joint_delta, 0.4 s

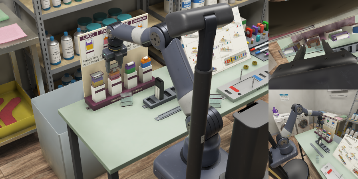R joints -4 44 59 -1 66 5, 653 33 178, 18 -1 -98, -1 -100 1, 57. Torso joints 510. Base. Camera -764 875 1245, 67 -45 -59, -57 -82 -2

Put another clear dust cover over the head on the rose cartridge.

R500509510500481500496 B500500500
